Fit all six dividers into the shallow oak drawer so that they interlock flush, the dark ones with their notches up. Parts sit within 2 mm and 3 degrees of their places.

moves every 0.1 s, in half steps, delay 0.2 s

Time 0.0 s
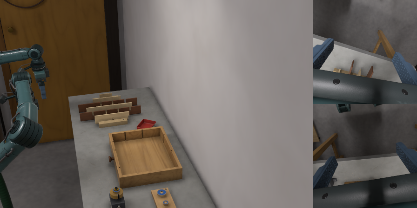C528 R371712589500600500465500594110e392671519 L356724691500600499463501593110e282682685

hold
B504501496
B515504487
B530507475
B543510464
B551511456
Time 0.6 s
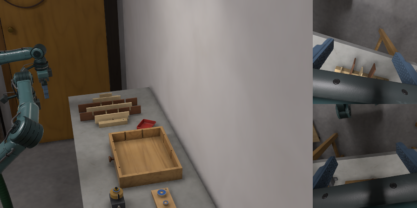C528 R375711589500600500467500595110e394671519 L362723692501600499466501594110e286682687

B556512451
B555512452
B552511455
B543510463
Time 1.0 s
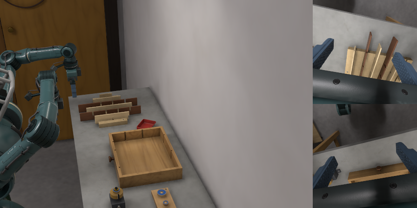C528 R398712592500600500480500598110e406671519 L399724695500600499479501598110e320682700

B530507474
B516504486
hold
hold
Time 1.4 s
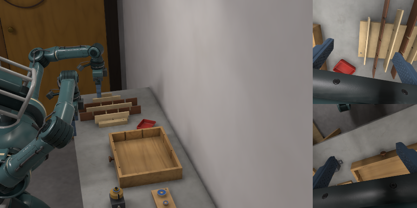C528 R416712592500600500491500600110e417671519 L428724694500600499489501599110e353682707

hold
hold
hold
hold
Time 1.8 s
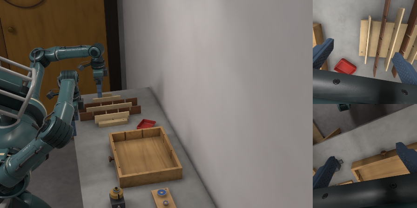C528 R415712591500600500491500600110e417671518 L427724694500600499489501599110e354682708

hold
R500492500e500492500 L500492500e500492500
R500478500e500478500 L500478500e500478500
R500462500e500464500 L500462500e500464500
R500452500e499458502 L500452500e501456498
R500450500e497456501 L500450500e501454498
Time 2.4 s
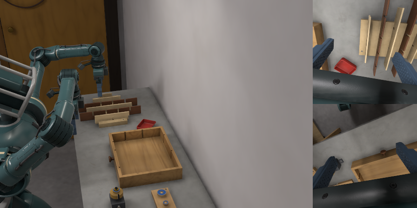C528 R415709591500600500491500600110e417669518 L427721694500600499489501599110e354680708

R500454500e497458501 L500454500e501456498
R500460500e500460500 L500460500e500460500
R500460500e500460500 L500460500e500460500
R500462500e500462500 L500464500e499462502
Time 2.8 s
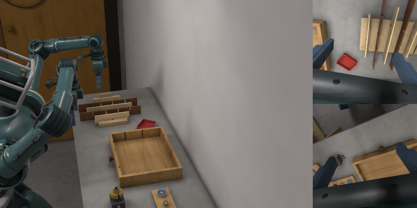C528 R415699591500600500491500600110e417659519 L428711694500600499489501599110e354670707

R500462500e500462500 L500464500e500462500
R500464500e500462500 L500464500e500462500
R500468500e501462498 L500466500e499464502
R500480500e504470497 L500480500e498472504
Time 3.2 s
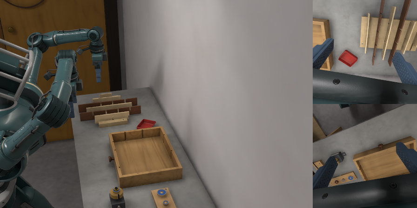C528 R415690592500600500491500600110e417651519 L428702694500600499489501599110e354662707

L500494500
R500500500
hold
hold
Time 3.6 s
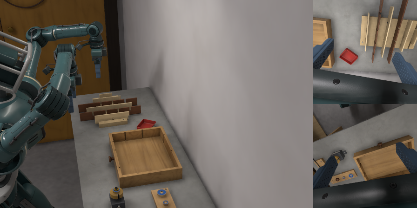C528 R415685592500600500491500600110e417644518 L427698694500600499489501599110e354656708

hold
hold
L499498506
L495498515501496498500
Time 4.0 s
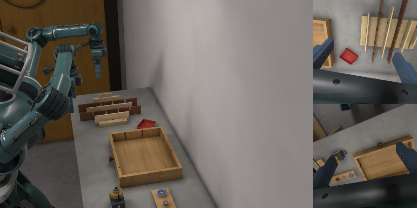C528 R415685591500600500491500600110e417645518 L427698694500600499489501599110e354656708

L492500527500492496500
L487502541500490496500e478512509
L482504551500488496500e472514509
L479508559500488496500e468522511
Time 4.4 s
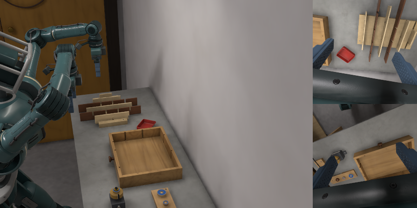C528 R415685591500600500491500600110e417645518 L426698699502600499485501599110e353658709

L476514564498486495500e466530515
L473518567498484495500e466534515
L471526570498484495500e468542516
L469536570497486496500e472548518
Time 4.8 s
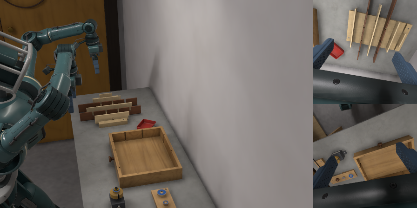C528 R415685592500600500491500600110e417644518 L421700712506600499475503597110e346662711

L474544565496488498500
L478550556496488500500
L484556548496490500500e493558514
L492560540496494500500e500560513
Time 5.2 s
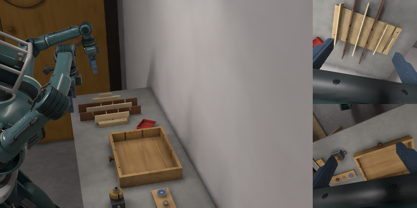C528 R415685592500600500491500600110e417644518 L415708727509600497465506594110e339673715

L501562531495498502500e512556512
L509560524496502503500e519554511
L516556514500504504500e522550510
L523550507500506504500e531542506
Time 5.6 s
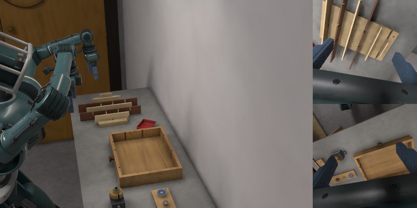C528 R415685592500600500491500600110e417645518 L414721735509599493462510592110e339686718

L530544503502506505500e536536504
L531538499504508506500e537532502
Re503498499 L532528498505508504500e535522501
L530520497505508503500e533514500
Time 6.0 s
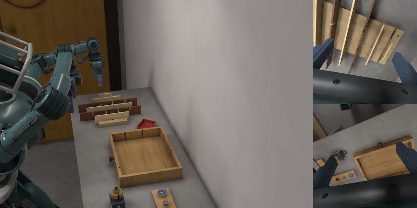C528 R415685592500600500491500600110e417644518 L419732736504600493466508594110e346696720

Re500502500 L529512496507508503500e531510499
L524510496507508503500e527508499
L521504497505506503500e522506500
L517504497504504502500e520500500
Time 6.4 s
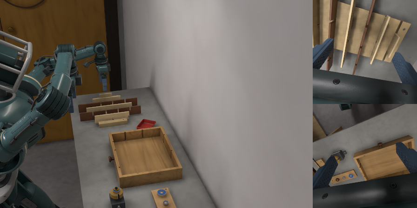C528 R415686591500600500491500600110e418644518 L426737735501600497472503596110e354699720

L512500499502504501500
L504500500502502501500
hold
hold
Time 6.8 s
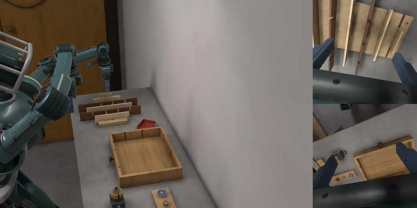C528 R415685591500600500491500600110e417645518 L429737735500600500475500597110e358700719

hold
L500500500
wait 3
R502500486 L498506499500500500460
R504500469 L498512499500500500460
R507500439 L500522500500500500460
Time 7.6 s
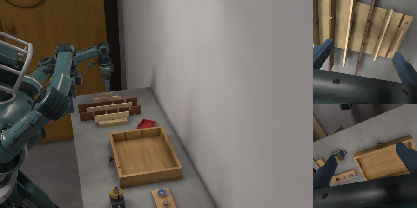C528 R415685591500600500491500600110e417645518 L429737735500600500475500597109e358700719

R509498416e489516420 L499534502501500498460
R511498406e482520412 L499544502500500500460
R510498405e481526414 L499548502498500499460
R510500405e478532416 L500552500498500499461
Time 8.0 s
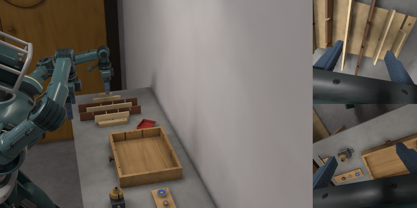C528 R417685577500600501491499600110e417647506 L429743735500600500475500597074e356700719

R511500406e473534421 L499550502
R510498403e470538424 L500550500
R510498403e468542427 L500550500
R511500406e457534433 L501546498
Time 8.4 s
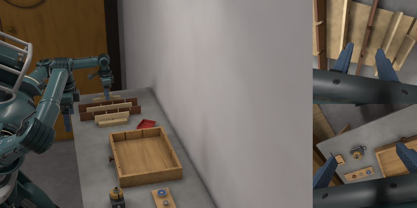C528 R419685555500600501491499600110e411654488 L428755736500600499475501597038e355701719

R512500410e450528438 L503538499
R508498431e462522458 L502526501
R504498458 L499516502
R502500481 L499510502
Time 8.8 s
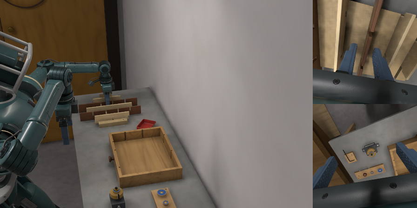C528 R421685535500600501491499600110e402662472 L429764735500600499475501597030e355703719

hold
hold
L500498500500500500486
hold
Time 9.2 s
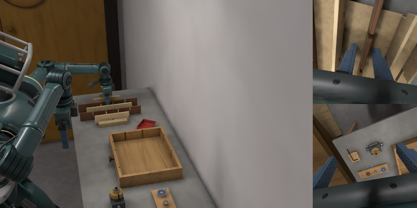C528 R421685532500600500491500600110e399665469 L428766735500600500475501597030e355703719

hold
hold
L500500500500500500484
hold
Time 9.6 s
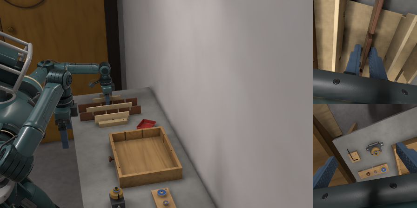C528 R421685532500600500491500600110e399664469 L428765735500600499475501597016e355703719

hold
hold
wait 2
L500486500
L500470500
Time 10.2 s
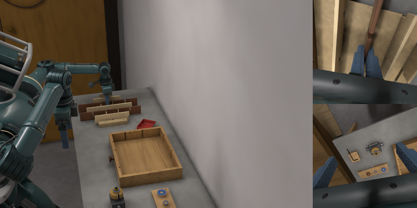C528 R421685532500600500491500600110e400664469 L428765736500600500475500597005e355703719

L500450500
L502438496
L508434484
L516436466502498501500
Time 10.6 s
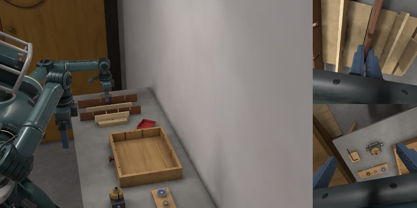C528 R421685532500600500491500600110e400664469 L429757735500600500475501597005e355702719

L534448434502492501500
L549462406500486500500
L558480392500472500500e561514489
L559492391500460500500e562512485
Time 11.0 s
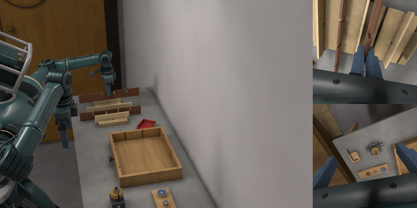C528 R421685532500600500491500600110e400664469 L434745725500600500471500596005e359702719

L558500392499454497500
L558500392499452497500
L558500392500452500500
L558500392500454500500
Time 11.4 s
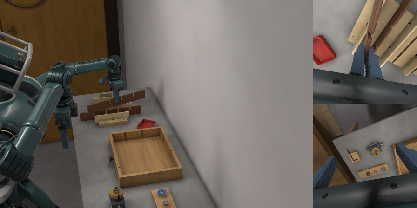C528 R421685532500600500491500600110e400664469 L447743701501600500444500583005e373705716

L556500391498454499500e578500457
L556500391498452499500e579490451
L558498392501452498500e574484447
L559500391501452498500e577482437
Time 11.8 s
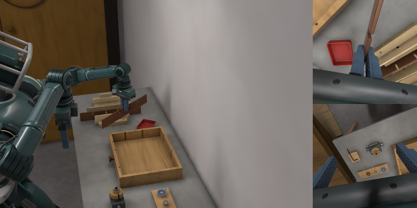C528 R421685532500600500491500600110e399664469 L459743676500600500419500558005e391708707

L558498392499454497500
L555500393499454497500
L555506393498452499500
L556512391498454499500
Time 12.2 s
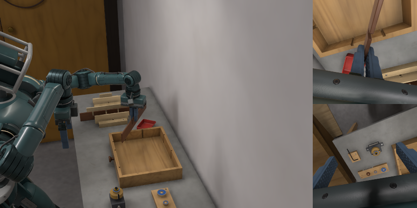C528 R421685532500600500491500600110e400664469 L472743652500600501403500526005e408705693

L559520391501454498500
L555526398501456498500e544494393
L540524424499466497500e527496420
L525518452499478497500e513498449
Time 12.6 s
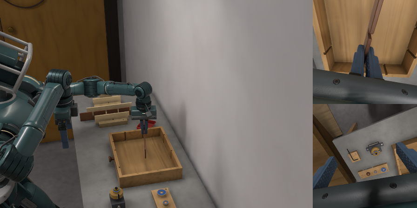C528 R421685532500600500491500600110e400664469 L484747628499600501400499491005e421705671

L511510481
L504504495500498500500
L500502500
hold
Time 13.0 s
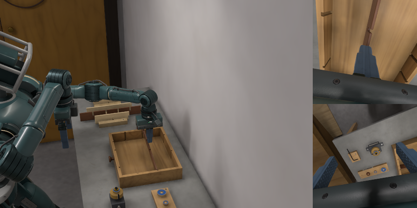C528 R421685532500600500491500600110e399664469 L489750620500600501403500477000e425704658

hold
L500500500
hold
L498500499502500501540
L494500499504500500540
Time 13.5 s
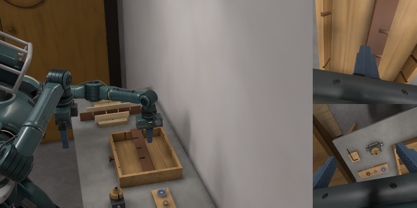C528 R421685532500600500491500600110e399664469 L489750619500600501403500477000e425704658

L487500498510498502540
L477500498516496503540
L474498494518496504540
L478498496515498505539
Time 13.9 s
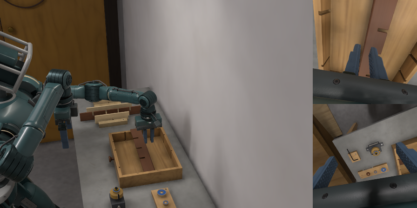C528 R421685532500600500491500600110e400664469 L487750619499600505403500476022e425704657

L487498498510498502500
hold
hold
hold
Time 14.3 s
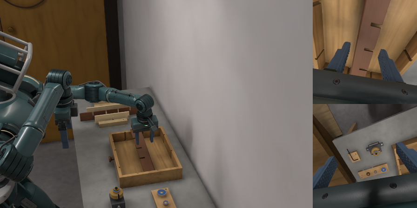C528 R421685532500600500491500600110e399664469 L483750618496599516403501474058e426704655

hold
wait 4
L496514498499500502500
L494530499
L493548506
